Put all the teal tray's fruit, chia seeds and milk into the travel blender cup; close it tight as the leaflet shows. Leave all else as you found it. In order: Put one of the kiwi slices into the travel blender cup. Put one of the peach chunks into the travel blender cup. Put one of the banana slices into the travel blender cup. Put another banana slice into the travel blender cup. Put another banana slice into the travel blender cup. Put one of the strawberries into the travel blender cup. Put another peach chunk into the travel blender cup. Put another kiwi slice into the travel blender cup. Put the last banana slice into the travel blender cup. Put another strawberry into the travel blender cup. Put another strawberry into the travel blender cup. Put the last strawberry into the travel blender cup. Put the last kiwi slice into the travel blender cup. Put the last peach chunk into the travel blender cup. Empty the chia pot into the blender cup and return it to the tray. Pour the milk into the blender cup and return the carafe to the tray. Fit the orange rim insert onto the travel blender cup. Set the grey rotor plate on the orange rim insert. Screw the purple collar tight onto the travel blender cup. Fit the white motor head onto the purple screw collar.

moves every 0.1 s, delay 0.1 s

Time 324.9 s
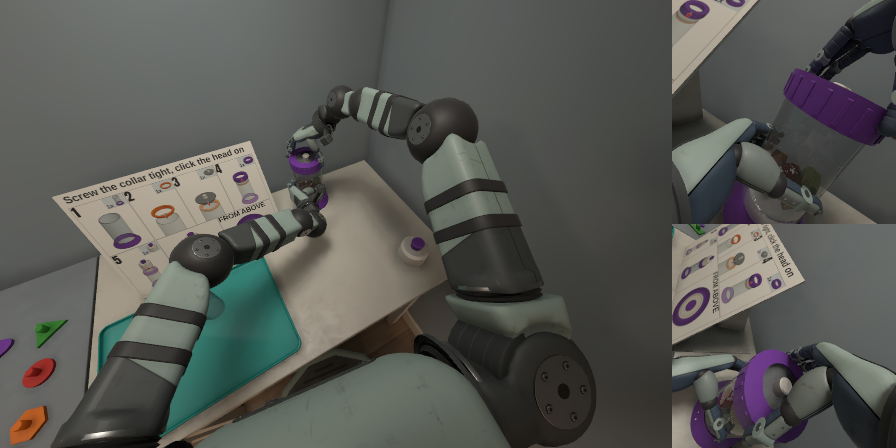C554 R477608386494600494407497536081t513485601i518594602m504592605r490590603e537547320 L476632385532525591595500467081t513511603i517412604m503413606r489414602e446584289 E480554

Ri497490504m500489502r501494501
hold
hold
hold
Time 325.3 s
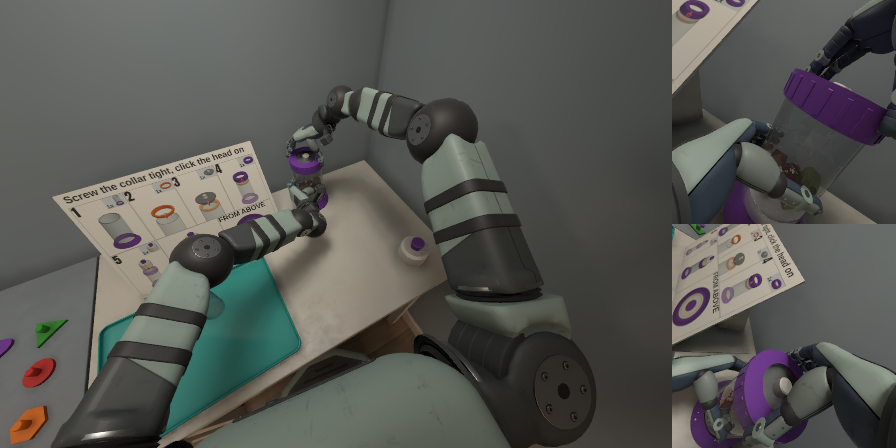C554 R477608386494600494407496536081t513485601i517594602m503592605r490590602e537547320 L476632385532525591594500467081t513511603i517412604m503413606r489414602e446584289 E480554

hold
hold
hold
hold
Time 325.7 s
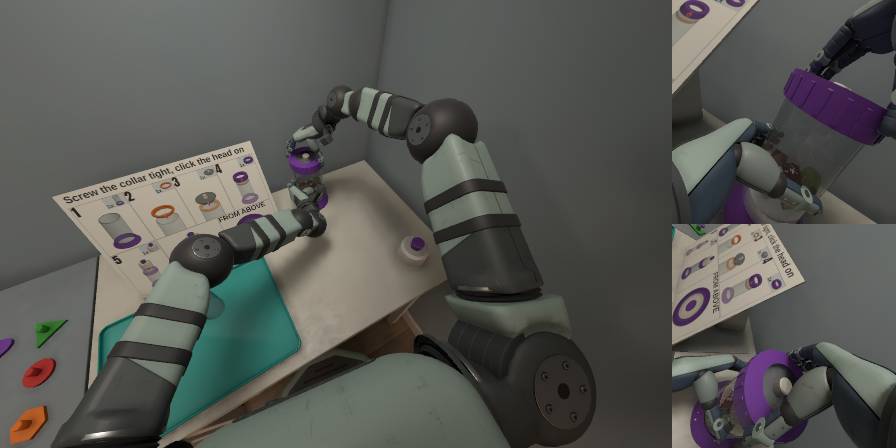C554 R477608386494600494407496536081t513485601i517594602m503592605r490590602e537547320 L476632385532525591594500467081t513510603i517412604m503413606r489414602e446584289 E480554

hold
hold
hold
hold
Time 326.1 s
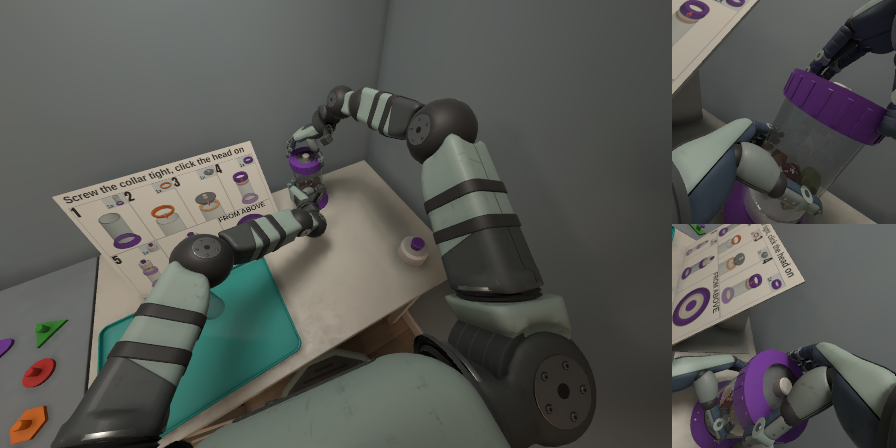C554 R477608386494600494407496536081t513485601i517594602m503592605r490590602e537547320 L476632385532525591594500467081t513510603i517412604m503413606r489414602e446584289 E480554

hold
hold
hold
Rt496515503m501490501
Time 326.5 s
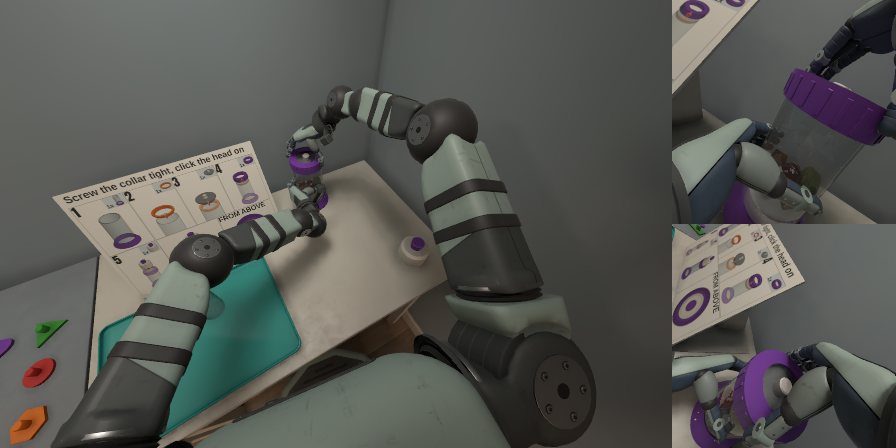C554 R477608386494600494407496536081t513485601i517594602m503592605r490590602e538547320 L476632385532525591594500467081t513510603i517412604m503413606r489414602e446584289 E480554

hold
R500502498500503499500t496514503i498491503
R500502497500506499500t496513503m501491501r501495501
R500502497500510499500t497512503
